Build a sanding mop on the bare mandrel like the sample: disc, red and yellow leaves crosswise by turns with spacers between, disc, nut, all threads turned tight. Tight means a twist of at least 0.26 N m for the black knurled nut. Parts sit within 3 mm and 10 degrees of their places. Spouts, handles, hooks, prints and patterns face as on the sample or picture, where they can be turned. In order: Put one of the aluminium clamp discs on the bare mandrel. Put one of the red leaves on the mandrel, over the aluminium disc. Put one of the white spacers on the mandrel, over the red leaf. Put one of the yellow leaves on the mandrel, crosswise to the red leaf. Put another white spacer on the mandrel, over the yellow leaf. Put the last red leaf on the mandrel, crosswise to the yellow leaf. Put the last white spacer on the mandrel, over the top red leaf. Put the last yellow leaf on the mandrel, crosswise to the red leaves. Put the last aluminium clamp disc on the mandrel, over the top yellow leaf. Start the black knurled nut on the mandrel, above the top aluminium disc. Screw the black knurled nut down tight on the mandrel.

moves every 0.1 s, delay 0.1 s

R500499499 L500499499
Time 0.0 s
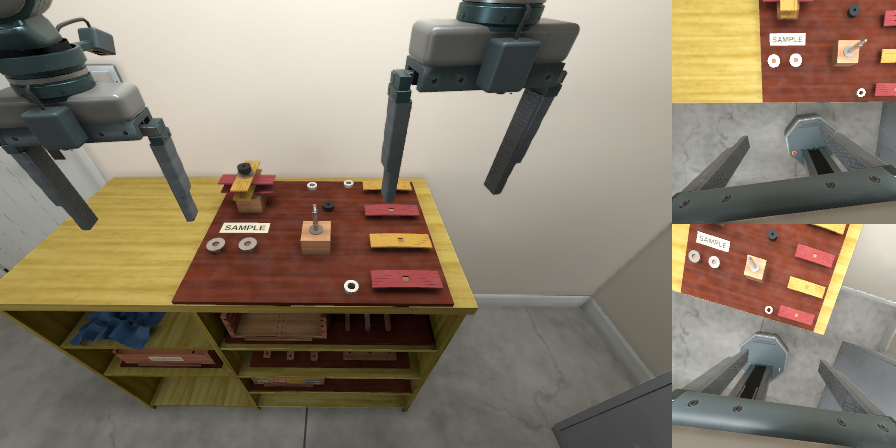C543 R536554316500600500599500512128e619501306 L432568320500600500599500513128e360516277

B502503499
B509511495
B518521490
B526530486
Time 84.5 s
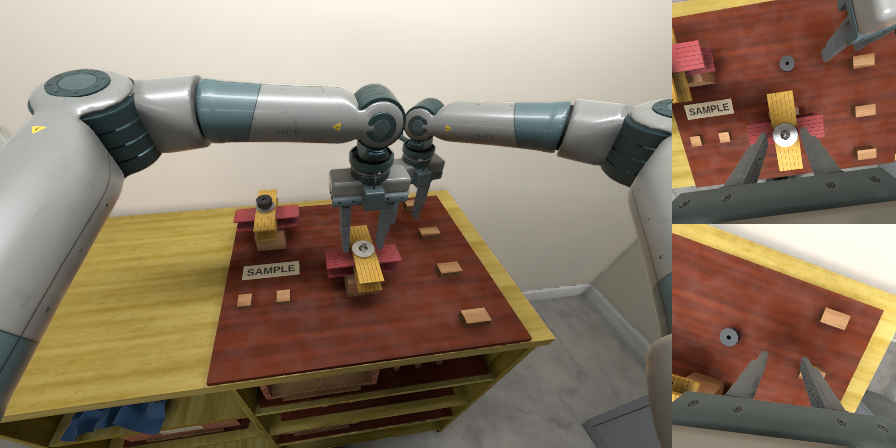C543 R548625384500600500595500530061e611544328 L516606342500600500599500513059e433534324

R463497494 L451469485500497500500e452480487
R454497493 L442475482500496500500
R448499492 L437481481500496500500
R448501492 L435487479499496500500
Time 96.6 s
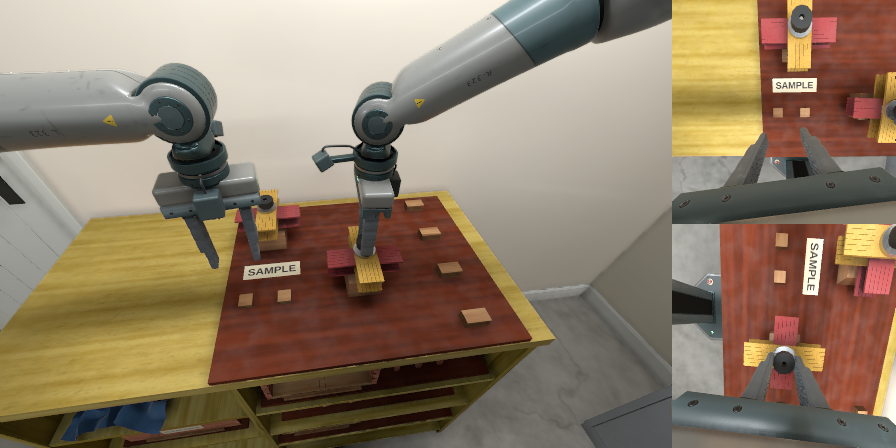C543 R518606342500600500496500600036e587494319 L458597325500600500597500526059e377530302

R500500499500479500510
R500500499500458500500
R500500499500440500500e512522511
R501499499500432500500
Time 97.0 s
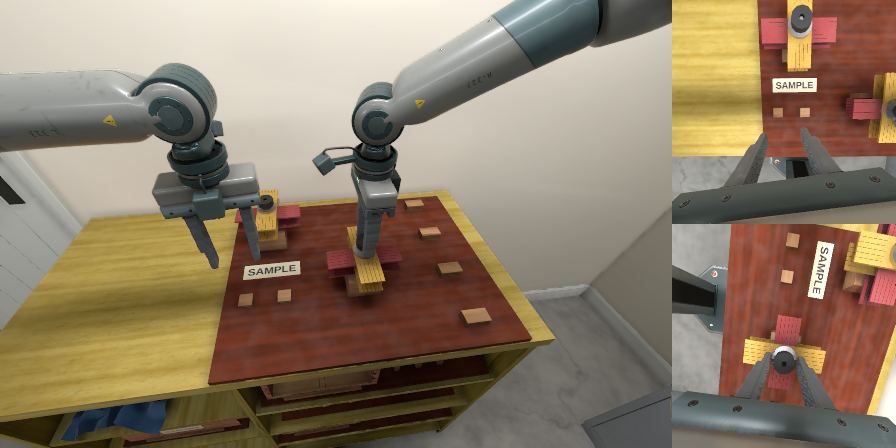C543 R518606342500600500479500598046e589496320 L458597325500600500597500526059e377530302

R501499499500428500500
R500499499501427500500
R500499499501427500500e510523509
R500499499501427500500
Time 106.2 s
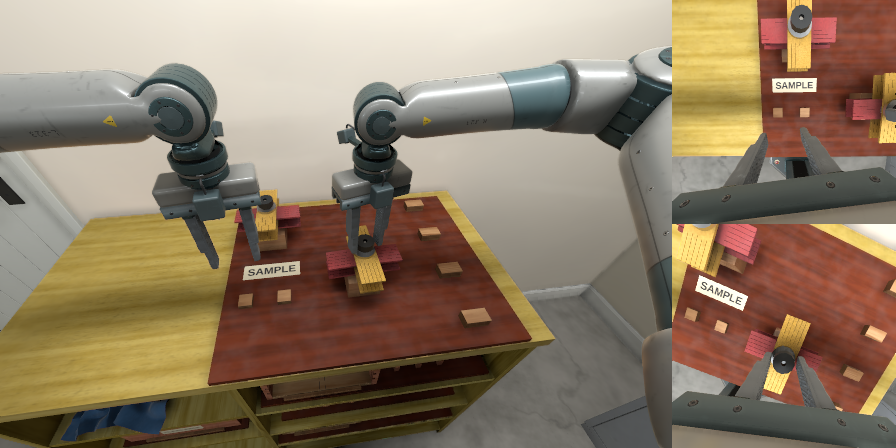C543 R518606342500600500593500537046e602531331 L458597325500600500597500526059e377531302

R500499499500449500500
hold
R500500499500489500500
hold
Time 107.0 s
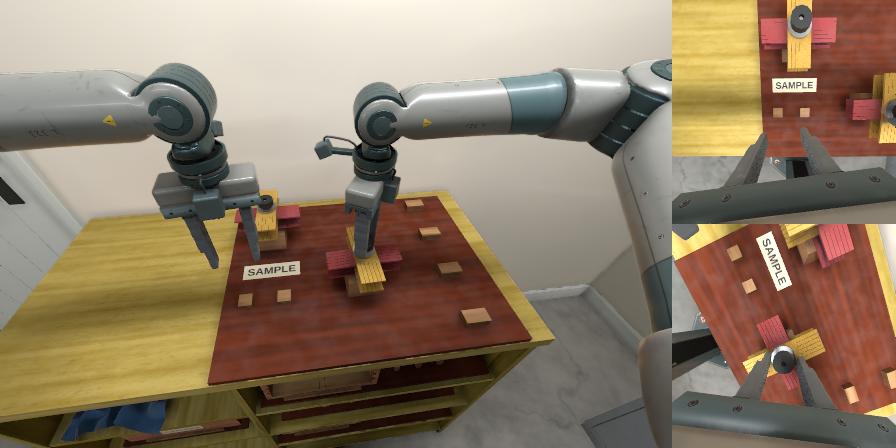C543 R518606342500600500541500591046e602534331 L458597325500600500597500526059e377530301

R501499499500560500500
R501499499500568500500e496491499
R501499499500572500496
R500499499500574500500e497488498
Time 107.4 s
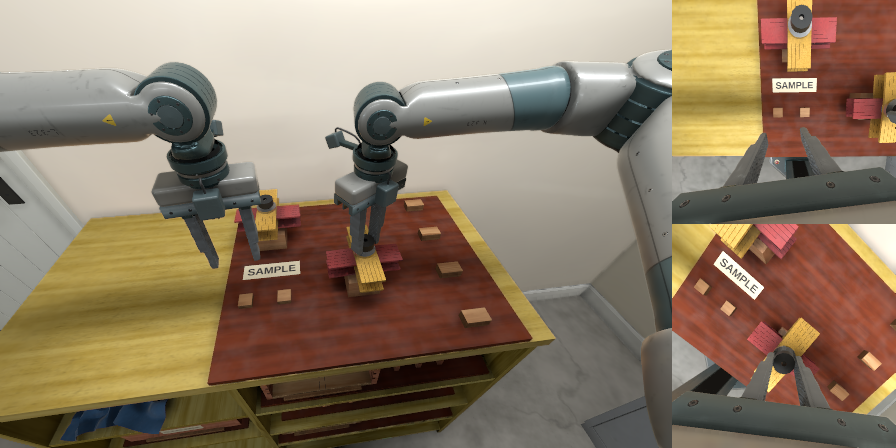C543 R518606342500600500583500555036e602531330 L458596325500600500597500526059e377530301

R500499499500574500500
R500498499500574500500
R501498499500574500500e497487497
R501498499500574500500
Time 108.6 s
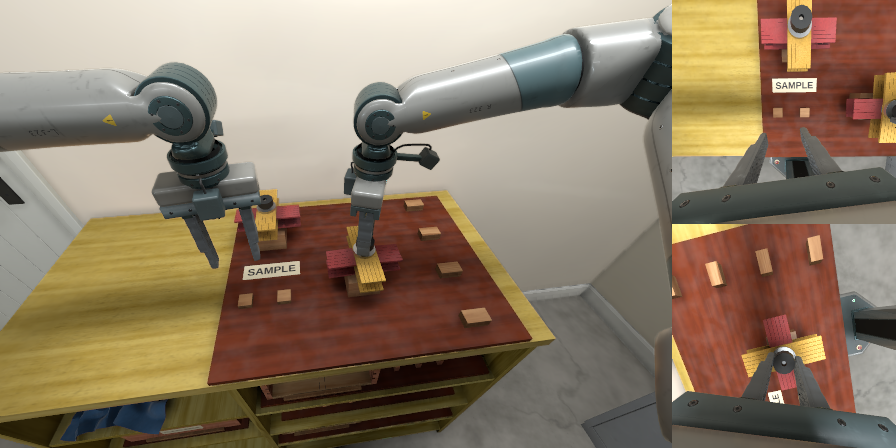C543 R518607342500600499466499406036e599518327 L458596325500600500597500526059e377530301

R501498499500574499500
R501498499500574499500e491479494
R501498499500574499500
R501498499500574499500
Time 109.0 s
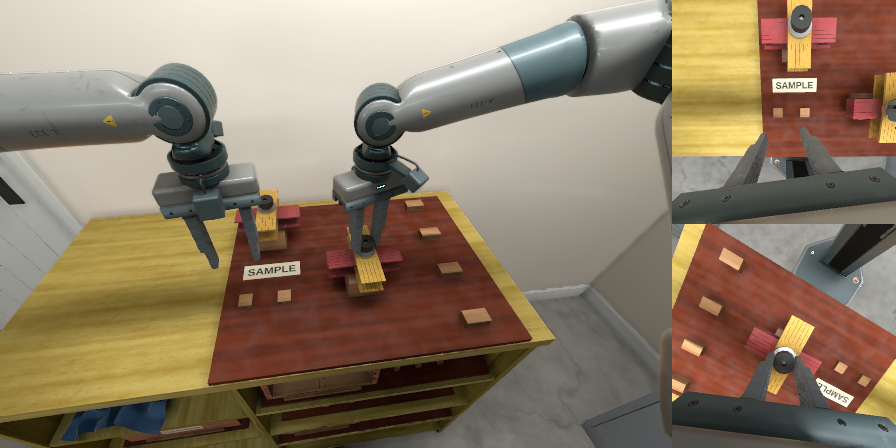C543 R518607342499600499407499463036e598513326 L458597325500600500597500526059e377530301

R501498499500574499500
R501498499500574499500e487479493
R500498498500574499500
R500498498500574499500
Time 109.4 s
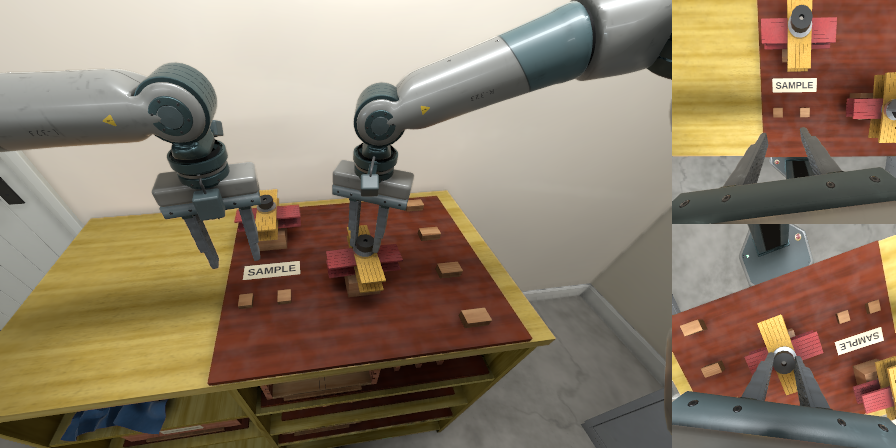C543 R518607342499600500410500544036e595506323 L458596325500600500597500526059e377530301

R500498498500573499500
R501497499500570500500
R501497499500550500500
R501497499500528500500
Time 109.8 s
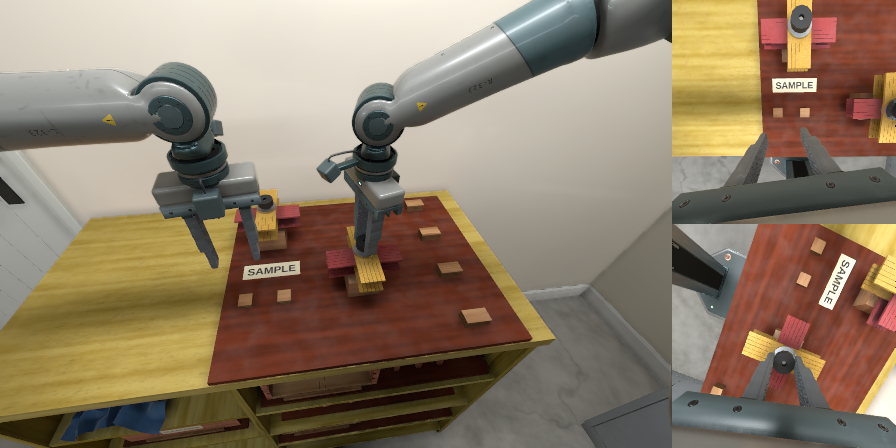C543 R518607342500600500472500596036e590498320 L458596325500600500597500526059e377530301

hold
hold
hold
hold
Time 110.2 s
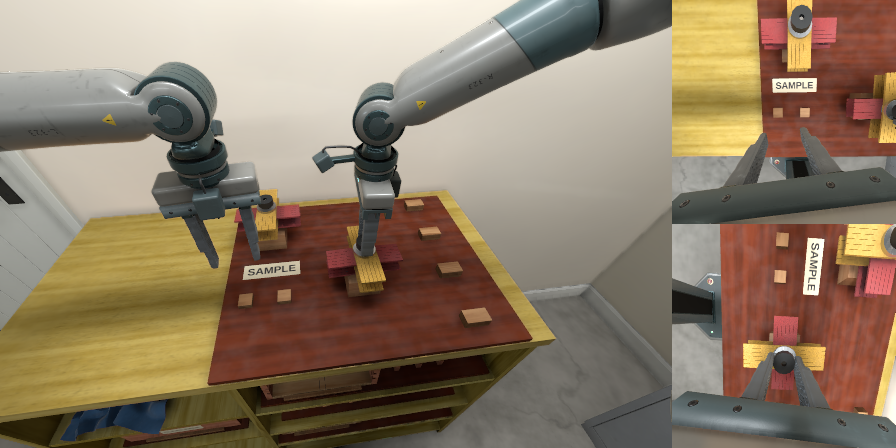C543 R518607342499600500496500600036e589496319 L458596325500600500597500526059e377530301

R500497499500480499510
R500498499500459499500e505512507
R500499499500441499500
R501500499500433500500
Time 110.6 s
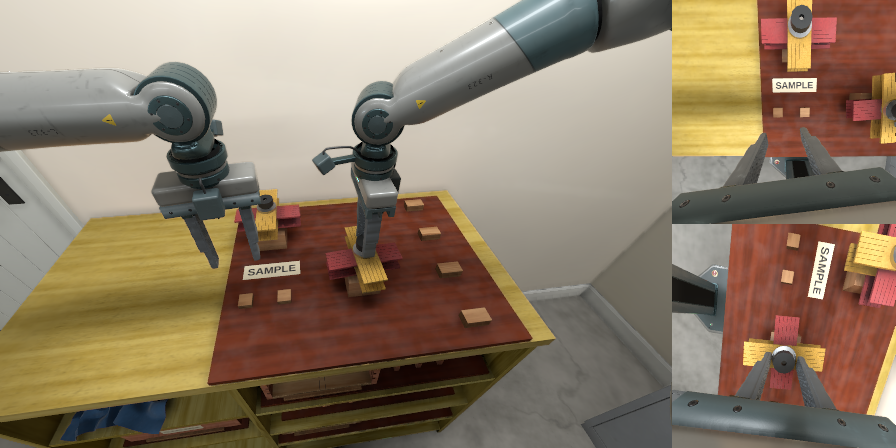C543 R518606342500600500478500598046e590498320 L458596325500600500597500526059e377530302

R501500499500429500500
R501499499500427500500e512524510
R501499499500426500500
R500500498500426500500
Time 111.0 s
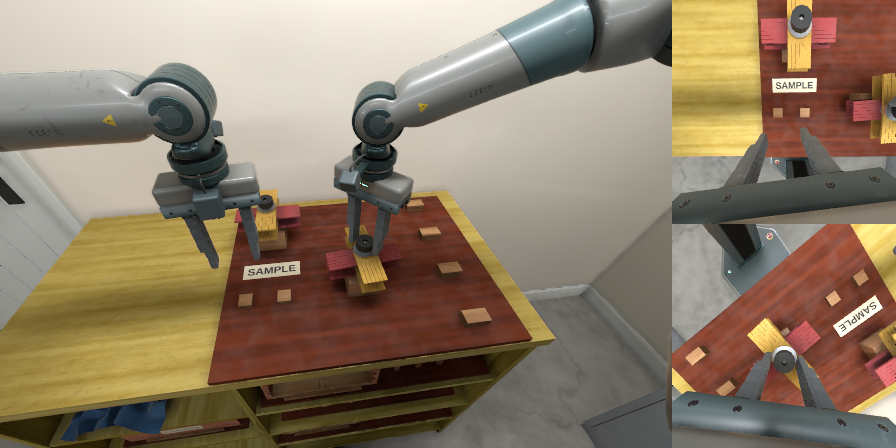C543 R518606342500600500422500563046e594505323 L458596325500600500597500526059e377530301

R500500499500427500500e508521508
R500500499500427500500
R500499499500427500500
R500499499500426500500e506518506
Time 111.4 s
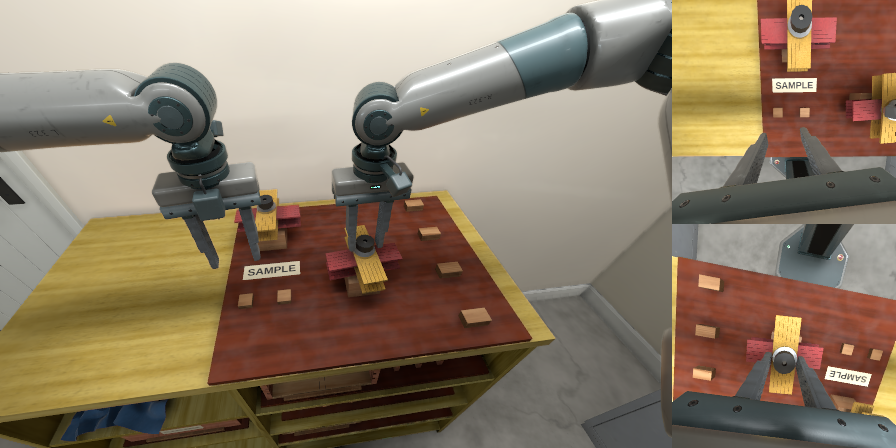C543 R518606342500600500401500484046e597512326 L458597325500600500597500526059e377530302

R500499499500426500500
R500499499500426500500
R500499499500426500500e505517505
R501499499500426500500
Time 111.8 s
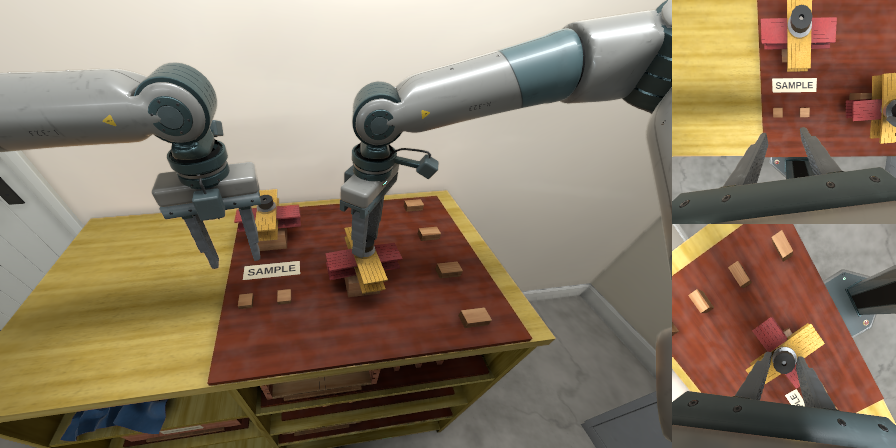C543 R518606342500600500455500411046e599517327 L458596325500600500597500526059e377530301

R501499499500426500500e504515504
R500499499500427500500
R500500498500427500500e502514504
R500500498500426500500
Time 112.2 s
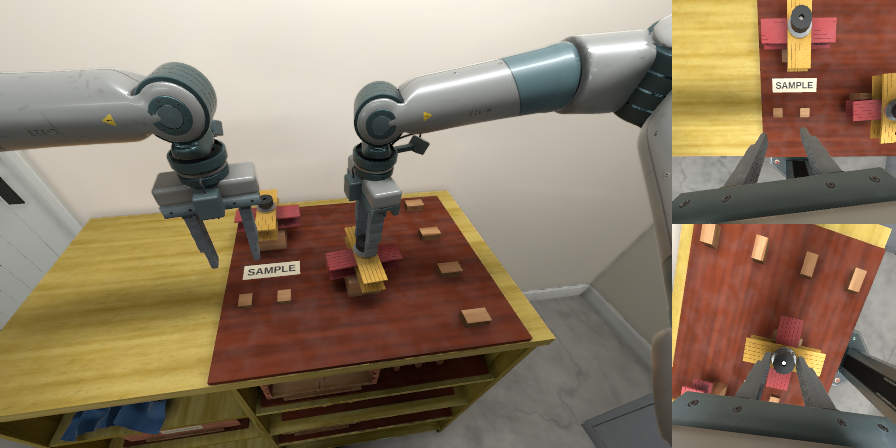C543 R518606342500600500536500407046e600522328 L458596325500600500597500526059e377530301

R500500499500426500500
R500499499500426500500e501514504
R500499499500427500500
R501499499500427499500
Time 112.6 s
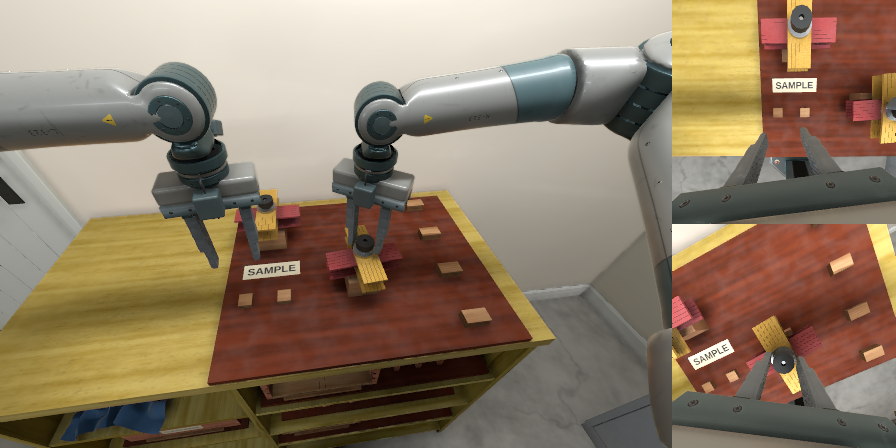C543 R518606342500600500594500465046e601527330 L458596325500600500597500526059e377530301

R500499499500426499500e500512504
R500499499500426500500
R500499499500426500500e499511503
R501500499500430500500
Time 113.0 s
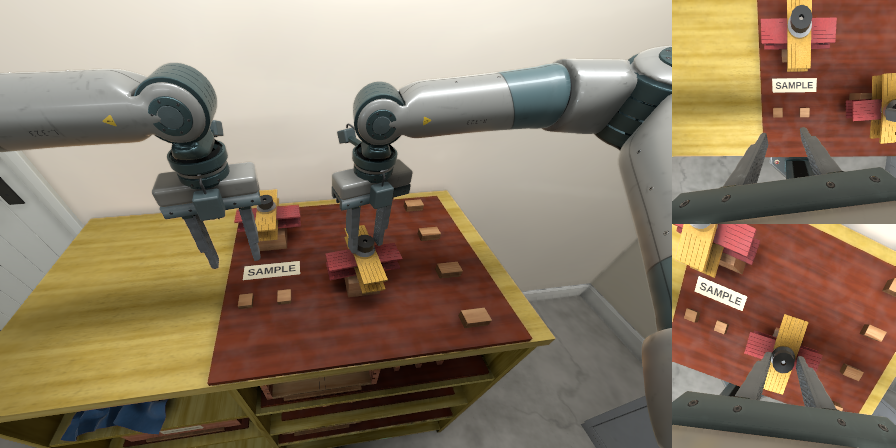C543 R518606342500600500589500546046e602531331 L458597325500600500597500526059e377530301

R500499499501450500500
R500499499500472500500
hold
hold
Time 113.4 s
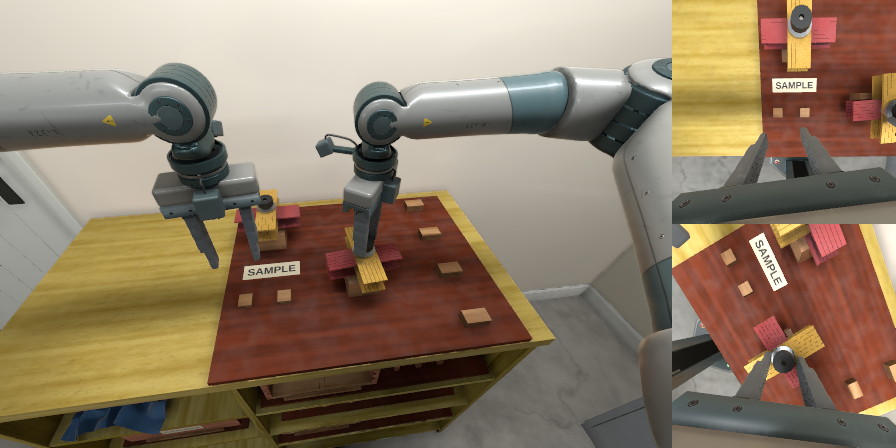C543 R518606342500600500545500589046e602534331 L458596325500600500597500526059e377530301

hold
hold
R500499499501520500487e500495499
R500499499501541500500
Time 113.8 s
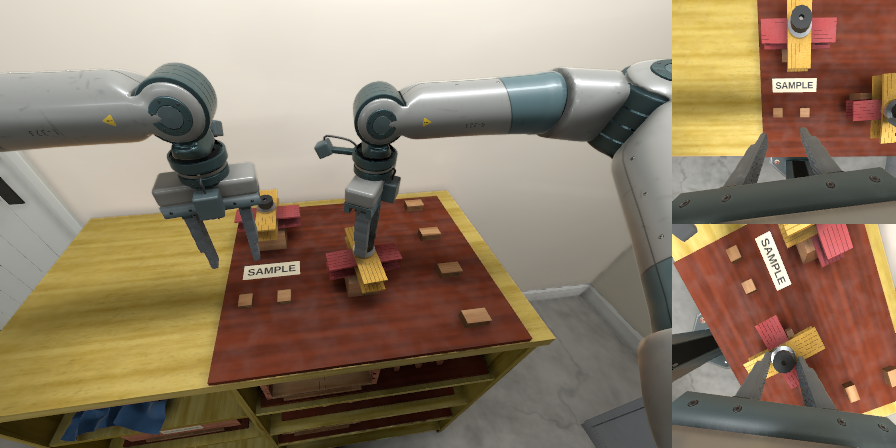C543 R518606342500600500542500591046e602534331 L458596325500600500597500526059e377530301

R500499499500559500500
R500499499500568500500e497491499
R500499499500572500500
R500499499500573500496e498488498
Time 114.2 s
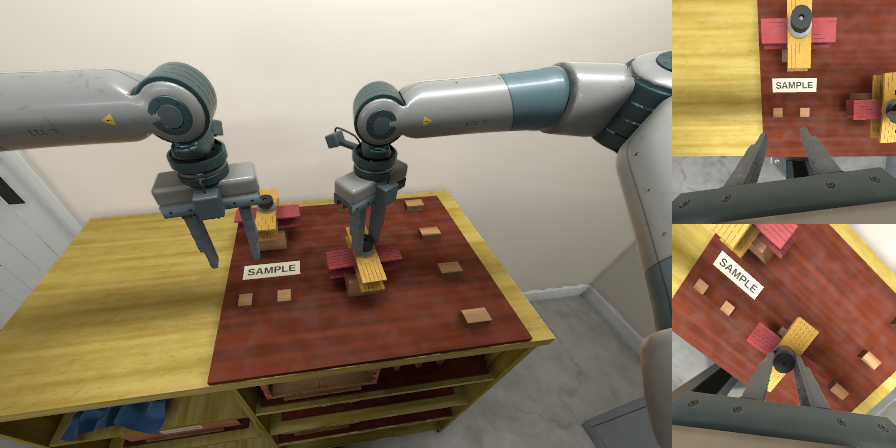C543 R518606342500600500578500563037e602531331 L458596325500600500597500526059e377530302

R500499499500574500500
R500499499500574500500
R501499499501574500500e498488497
R501499499501574500500
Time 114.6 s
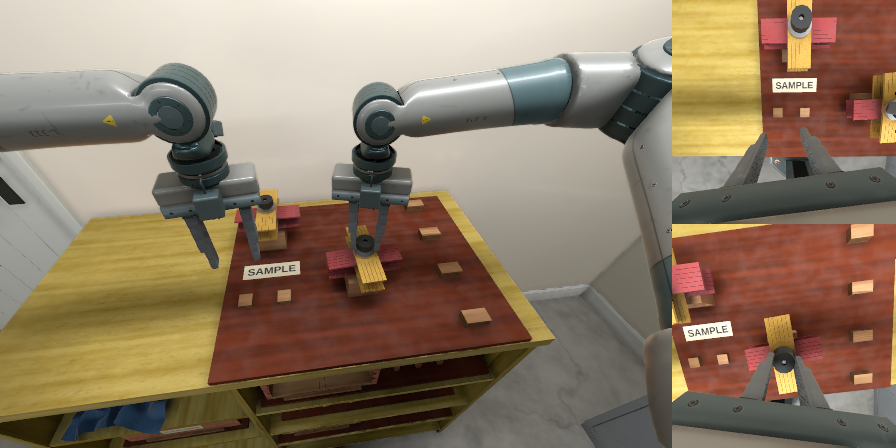C543 R518606342500600500597500475037e601528330 L458597325500600500597500526059e377530302

R501499499501573500500e497484496
R501499500500574500500
R501499499500574500500
R501499499500574500500e495486497
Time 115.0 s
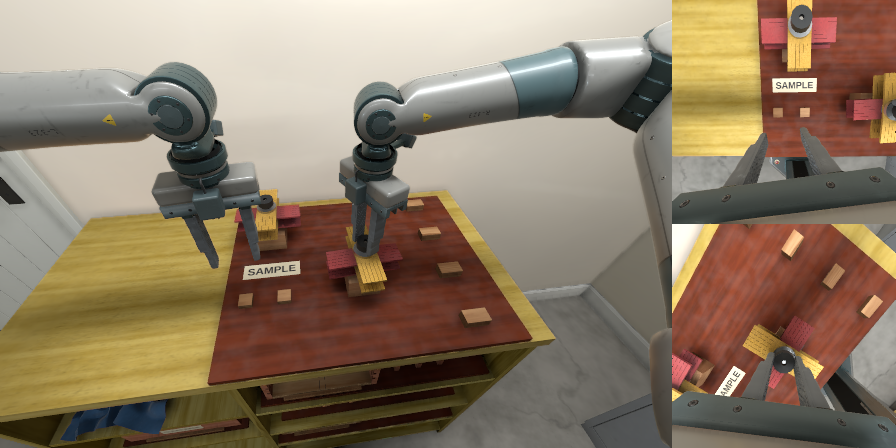C543 R518606342500600500547500412037e601523329 L458596325500600500597500526059e377530302

R501499499501573499500
R501499499500574499500
R501499499500574499500e492484496
R501498499500574499500
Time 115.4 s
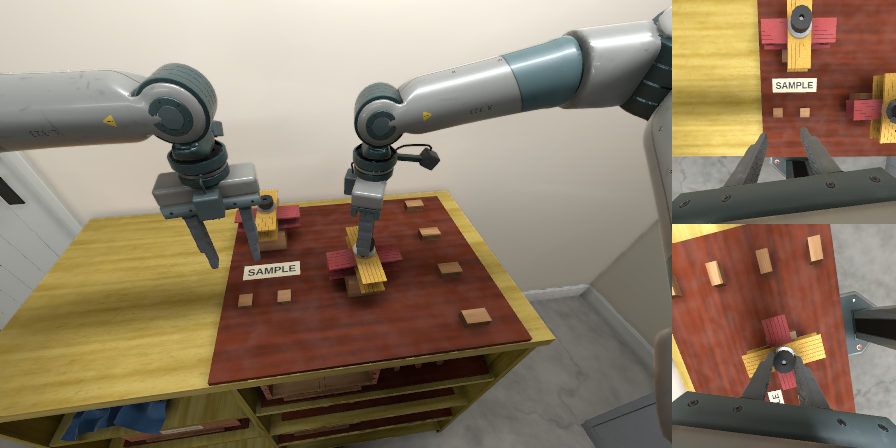C543 R518607342499600500466500406037e600519327 L458597325500600500597500526059e377530302

R501498499500574499500
R501498499500574499500e491483496
R501498498500574499500
R501498498500574499500
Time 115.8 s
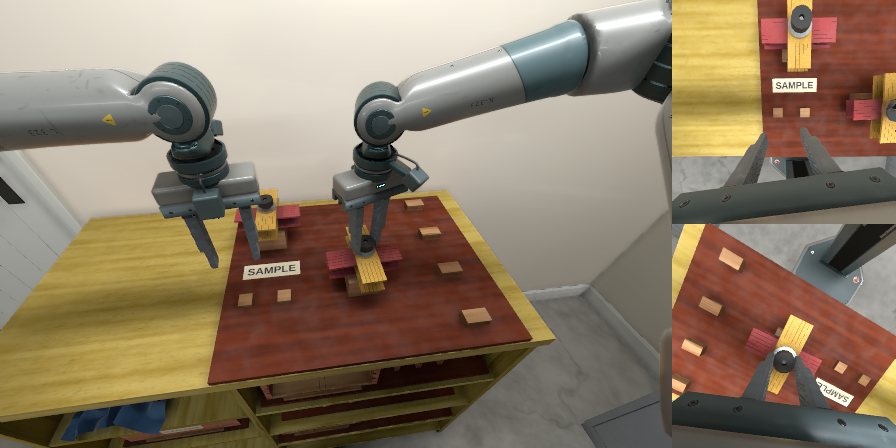C543 R518606342499600500407499463037e598513326 L458596325500600500597500526059e377530301

R501498498500573499500e488480494
R501498498500573499500
R501498498500574499500
R501498498500574500500e485478492
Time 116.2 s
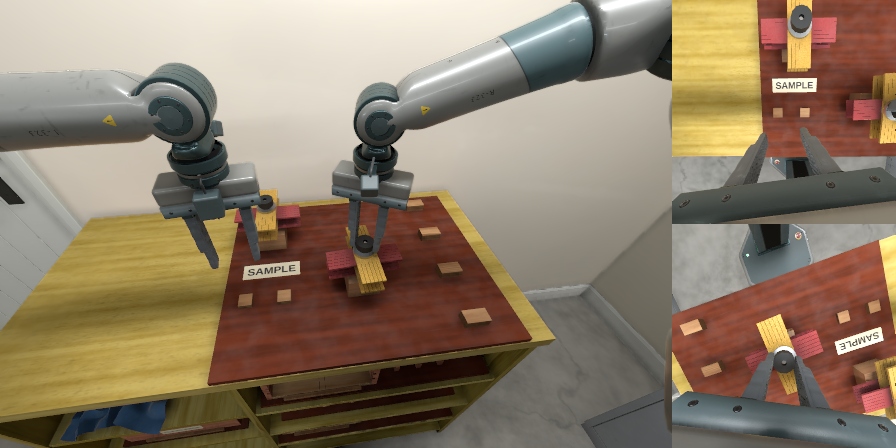C543 R518607342499600500410499544037e595506323 L458596325500600500597500526059e377530301

R501498498499574500500
R500498499499570500500
R500498499499551500500
hold
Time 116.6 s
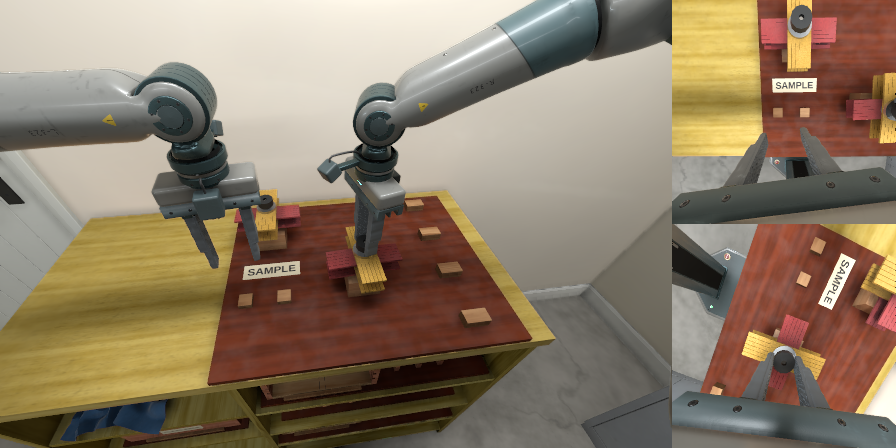C543 R518607342499600500472499596037e591499320 L458596325500600500597500526059e377530301

hold
hold
R500498499500501500500
hold
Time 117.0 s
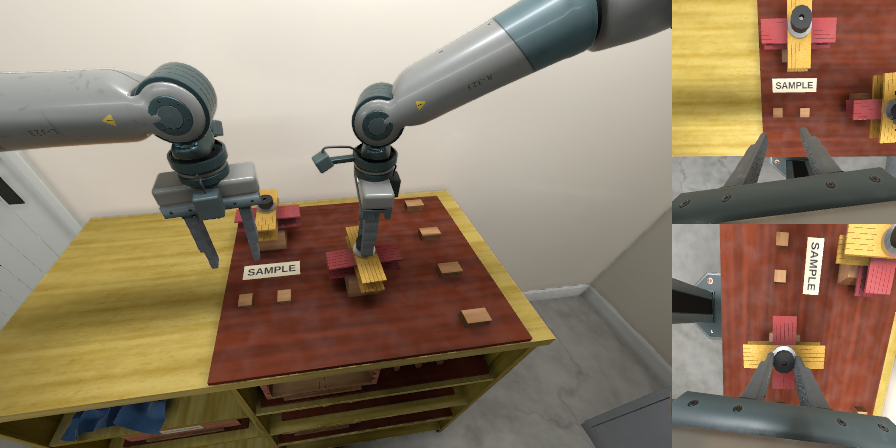C543 R518607342500600500496500600037e589497320 L458596325500600500597500526059e377530301

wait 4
R500497499
hold
hold
R500497499500489500510
R500497499500476500500
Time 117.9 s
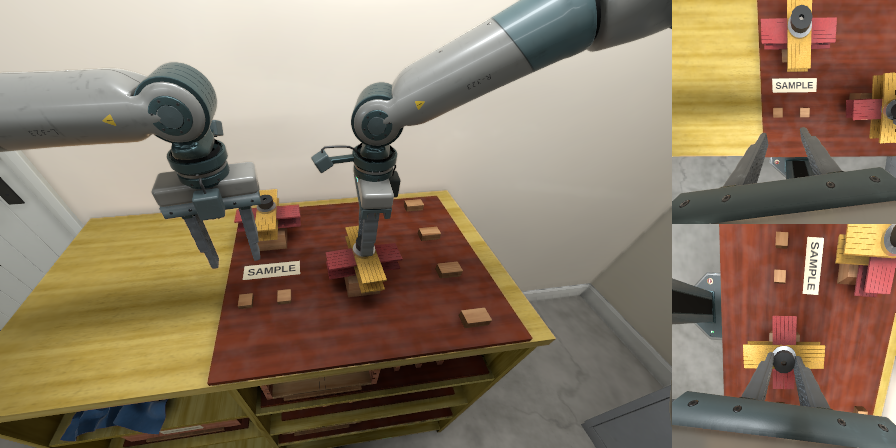C543 R518607342500600500496500600037e589497320 L458596325500600500597500526059e377530301

R500498498500458500500
R501500499500444500500e510519509
R501500499500435500500
R501500499500431500500
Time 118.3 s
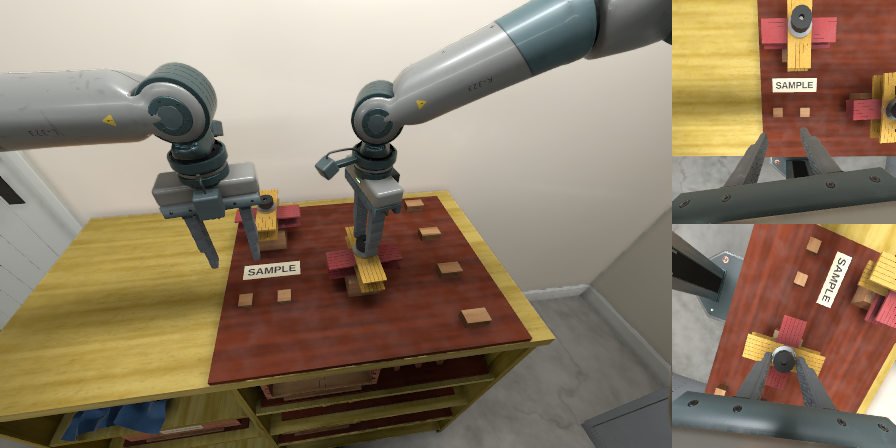C543 R518606342500600500458500591047e591500321 L458596325500600500597500526059e377530302

R500500498500429500500
R500499499500429500500e509522509
R500499499500429500500
R500499499500429500500
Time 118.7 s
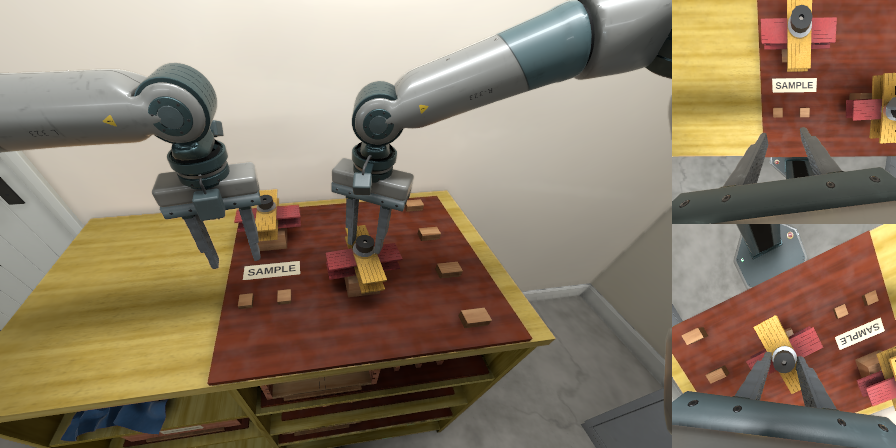C543 R518606342500600500406500534047e595508324 L458597325500600500597500526059e377530301

R500500499500429500500e506519507
R501500499500429500500
R501499499500429500500
R500499498500429500500e506516505
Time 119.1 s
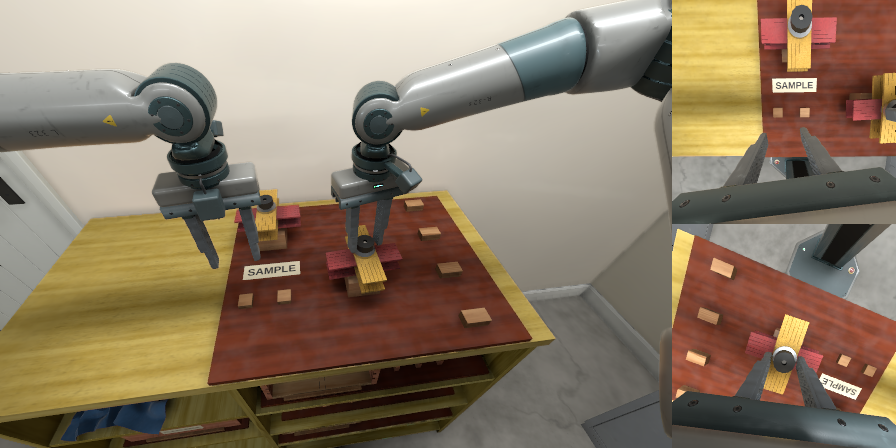C543 R518606342500600500410500456047e597513326 L458597325500600500597500526059e377530301

R500499499500428500500
R500499499500428500500
R500499499500429500500e504516505
R501499499500429500500
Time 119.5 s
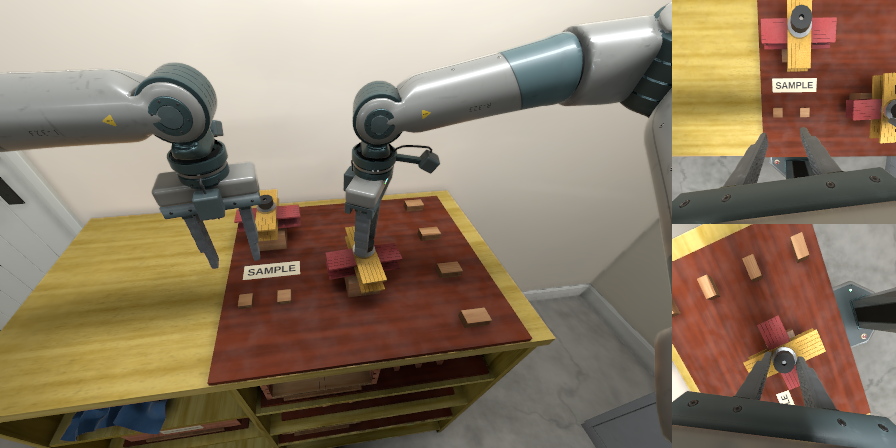C543 R518606342500600500461500408047e599519328 L458596325500600500597500526059e377530301

R500499499500429500500
R500500499500429500500e502515504
R500500499500429500500
R500499499500429500500
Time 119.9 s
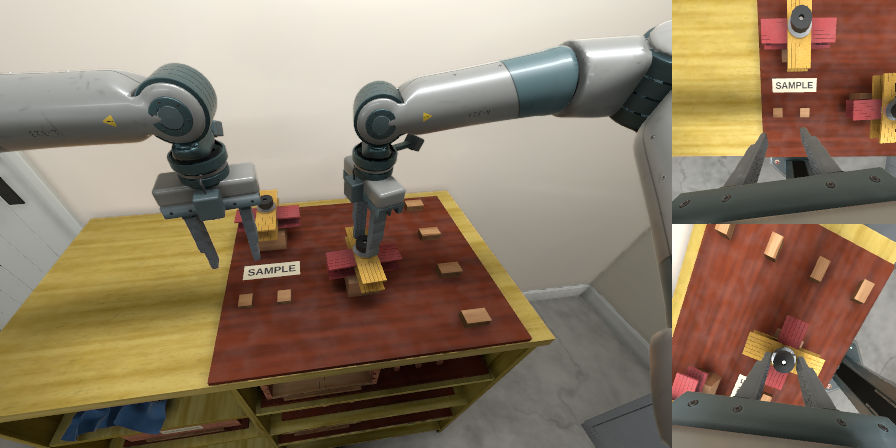C543 R518606342500600500549500413047e601524329 L458597325500600500597500526059e377530301

R500499499500429500500e500513504
R500499499500429500500
R501499499500429500500
R500499499500429500500e500511503
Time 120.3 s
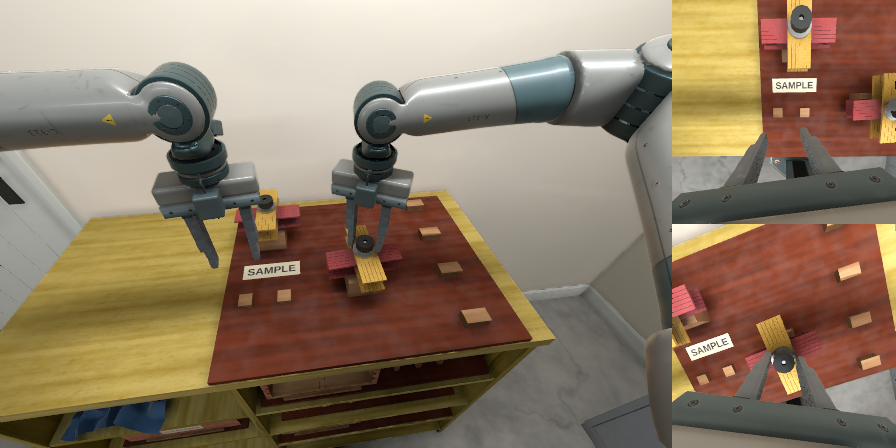C543 R518606342500600500597500475047e601528330 L458596325500600500597500526059e377530301

R501500499500429499500
R500499499501429500500
R500500498500428500500e500511503
R500499499500432500500
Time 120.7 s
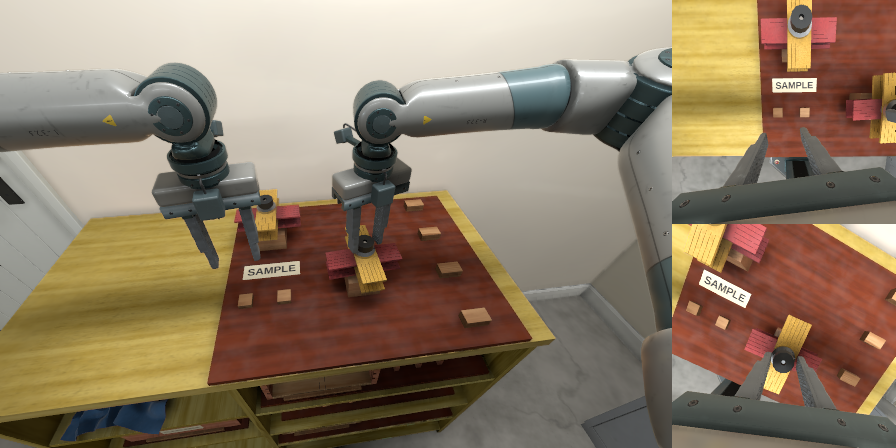C543 R518606342500600500585500552047e602531331 L458596325500600500597500526059e377530301

R500499499500451500500
R500499499500473500500
hold
hold
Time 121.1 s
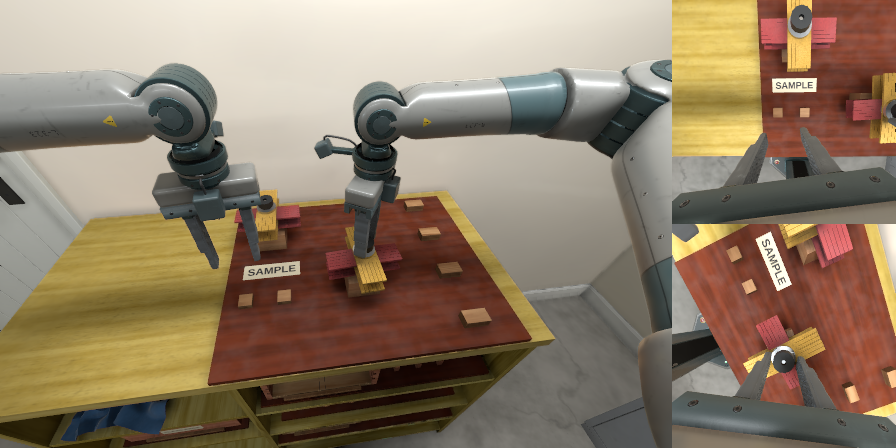C543 R518606342500600500540500592047e602534331 L458597325500600500597500526059e377530301

hold
hold
R500499499501512500485
R500499499501525500500
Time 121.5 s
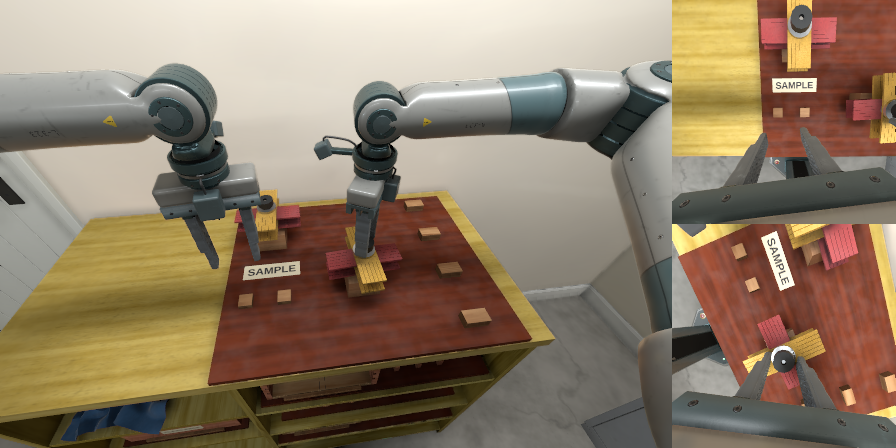C543 R518606342500600500537500593047e602534331 L458597325500600500597500526059e377530302

R500499499500543500500e498494499
R500499499500558500500
R500499499500567500500
R500499499500572500500e498489498
